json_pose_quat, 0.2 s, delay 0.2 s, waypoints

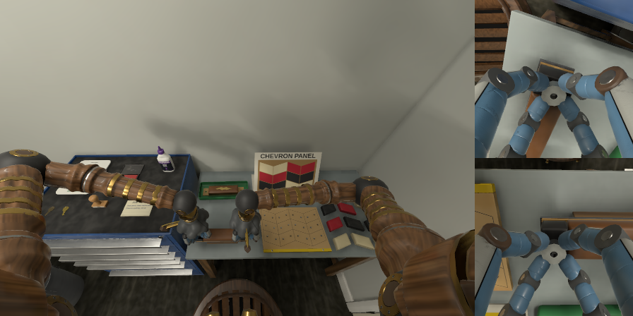R 393 -52 89, 0 0 -100, 73 69 0, 23, tips 0 -21 177, 21 0 177, 1 21 177, -21 1 177. L 402 158 89, 0 0 -100, 49 87 0, 23, tips 0 21 178, 22 0 178, 0 -21 178, -21 0 178. Base. Camera 117 -3 886, 68 -4 -73, -6 -100 0
{"right": {"position": [0.393, -0.052, 0.089], "rotation": [0.002, -0.396, -0.918, 0.000], "gripper": 0.023, "thumb": [0.000, -0.021, 0.177], "index": [0.021, 0.000, 0.177], "middle": [0.001, 0.021, 0.177], "ring": [-0.021, 0.001, 0.177]}, "left": {"position": [0.402, 0.158, 0.089], "rotation": [0.001, 0.255, 0.967, 0.000], "gripper": 0.023, "thumb": [0.000, 0.021, 0.178], "index": [0.022, 0.000, 0.178], "middle": [0.000, -0.021, 0.178], "ring": [-0.021, 0.000, 0.178]}, "base": [0.000, 0.000, 0.000]}

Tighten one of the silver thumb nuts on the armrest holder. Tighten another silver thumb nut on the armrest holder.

{"right": {"position": [0.392, -0.052, 0.089], "rotation": [-0.001, -0.748, -0.664, 0.002], "gripper": 0.008, "thumb": [0.000, -0.013, 0.172], "index": [0.008, 0.001, 0.169], "middle": [0.000, 0.007, 0.170], "ring": [-0.008, -0.002, 0.169]}, "left": {"position": [0.402, 0.158, 0.090], "rotation": [-0.002, 0.642, 0.767, -0.003], "gripper": 0.009, "thumb": [0.000, 0.010, 0.172], "index": [0.004, -0.001, 0.168], "middle": [0.000, -0.004, 0.168], "ring": [-0.004, 0.000, 0.168]}, "base": [0.001, 0.000, -0.001]}
